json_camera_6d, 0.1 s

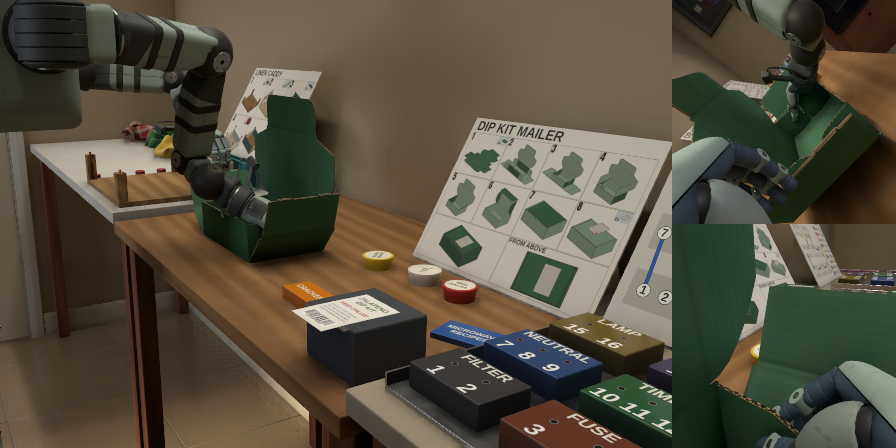R -72 17 1359, 64 53 57, 57 18 -80, 0, tips 12 32 104, 18 42 105, 2 41 105, -10 40 101. L -293 -134 1644, 19 98 -1, -58 12 81, 35, tips 13 -16 104, 18 -63 105, 3 -63 106, -11 -64 102. Base. Camera 1198, 0 -97 -25
{"right": {"position": [-0.072, 0.017, 1.359], "rotation": [0.521, -0.833, 0.188, 0.569, 0.175, -0.803], "gripper": 0.000, "thumb": [0.012, 0.032, 0.104], "index": [0.018, 0.042, 0.105], "middle": [0.002, 0.041, 0.105], "ring": [-0.010, 0.040, 0.101]}, "left": {"position": [-0.293, -0.134, 1.644], "rotation": [-0.794, 0.152, -0.589, -0.576, 0.123, 0.808], "gripper": 0.035, "thumb": [0.013, -0.016, 0.104], "index": [0.018, -0.063, 0.105], "middle": [0.003, -0.063, 0.106], "ring": [-0.011, -0.064, 0.102]}, "base": [0.000, 0.000, 0.000]}

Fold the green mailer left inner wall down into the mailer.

{"right": {"position": [-0.073, 0.021, 1.360], "rotation": [0.510, -0.843, 0.173, 0.568, 0.179, -0.804], "gripper": 0.000, "thumb": [0.014, 0.064, 0.086], "index": [0.016, 0.028, 0.098], "middle": [0.005, 0.030, 0.099], "ring": [-0.010, 0.038, 0.100]}, "left": {"position": [-0.294, -0.102, 1.649], "rotation": [-0.783, 0.149, -0.604, -0.567, 0.230, 0.791], "gripper": 0.035, "thumb": [0.013, -0.016, 0.104], "index": [0.018, -0.063, 0.105], "middle": [0.003, -0.063, 0.105], "ring": [-0.011, -0.064, 0.102]}, "base": [0.000, 0.000, 0.000]}
